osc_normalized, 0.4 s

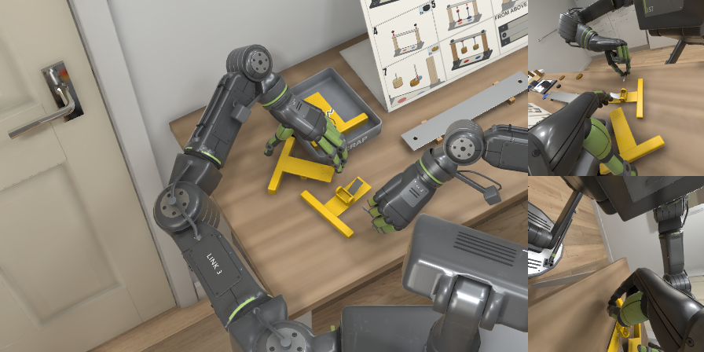R 369 57 832, 22 42 -88, -82 57 6, 1, tips 15 34 124, 16 57 126, 7 45 63, -10 43 56, -22 42 51. L 496 196 846, -20 2 -98, 29 95 -4, 96, tips 15 23 117, 21 -117 118, 4 -117 119, -12 -118 115, -28 -113 96. Base. Camera -382 176 2139, 55 6 -84, 2 -100 -6

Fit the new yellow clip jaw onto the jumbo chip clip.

[0.000, 0.000, 0.000, 0.000, 0.000, 0.000, 0.99, 0.000, 0.000, 0.000, 0.000, 0.000, 0.000, 0.000, 0.000, 0.000, 0.000, 0.000, 0.000, 0.000, 0.000, 0.000, -0.009, 0.000, -0.153, 0.010, -0.008, -0.001, -1.00, 0.000, 0.000, 0.000, 0.000, 0.000, 0.000, 0.000, 0.000, 0.000, 0.000, 0.000, 0.000, 0.000, 0.000, 0.000, 0.000, 0.000, 0.000]
